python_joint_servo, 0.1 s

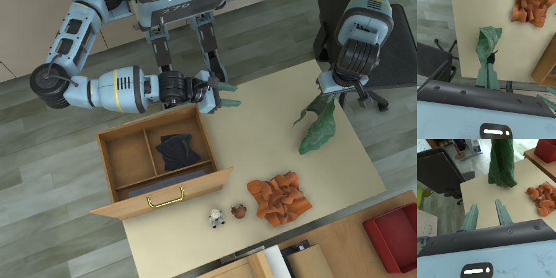R joints 117 42 -90 117 97 -32 -9, 470 9 1026, 15 83 -53, 98 -18 1, 39. L joints 136 33 -95 73 103 -101 32, 592 242 1087, 0 2 -100, -13 -99 -2, 2. Torso joints 405. Base. Camera 902 -242 2017, -31 13 -94, 35 94 1
right.servo_j([2.033, 0.738, -1.567, 2.048, 1.693, -0.564, -0.156])
right.gripper.move(0.039)
left.servo_j([2.377, 0.577, -1.651, 1.267, 1.793, -1.769, 0.563])
left.gripper.move(0.002)
torso.move(0.405)
base.move(0.000, 0.000, 0.000)

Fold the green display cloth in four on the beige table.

right.servo_j([2.034, 0.737, -1.567, 2.048, 1.692, -0.564, -0.155])
left.servo_j([2.418, 0.594, -1.613, 1.326, 1.829, -1.821, 0.569])
